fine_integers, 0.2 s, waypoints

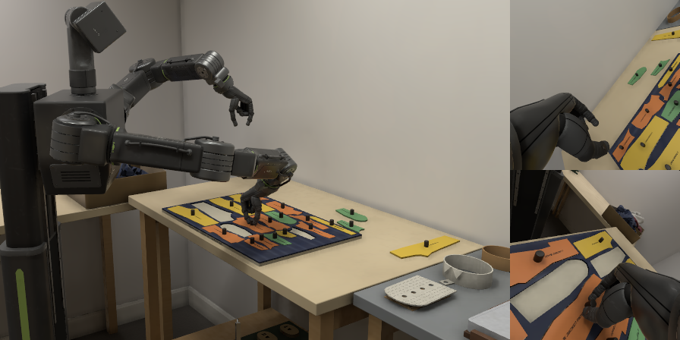R 475 96 875, 0 -2 -100, -70 71 -1, 3, tips 12 26 104, 13 47 105, 5 36 60, -8 34 54, -18 33 48. L 458 321 1121, 0 0 -100, -96 -30 0, 16, tips 12 -20 104, 12 -59 106, 6 -37 63, -8 -34 55, -18 -33 50. Base. Camera 404 -1548 1432, 5 97 -24, 100 -5 0
47518,9640,87535,11906,-28990,216,339,1235,2575,10434,1346,4719,10528,511,3630,6045,-808,3356,5367,-1829,3279,4847,45784,32052,112051,25253,-18610,8,1570,1232,-1953,10448,1228,-5912,10563,558,-3654,6257,-827,-3418,5533,-1811,-3330,4953,0,0,0

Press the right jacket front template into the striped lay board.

47514,9597,87651,11903,-28996,241,565,1235,2375,10434,1346,4919,10528,507,3622,6026,-809,3359,5516,-1821,3278,4997,45781,32042,112066,25251,-18609,10,1558,1241,-1938,10450,1219,-5912,10560,555,-3655,6268,-831,-3428,5478,-1729,-3326,4910,-4,7,3
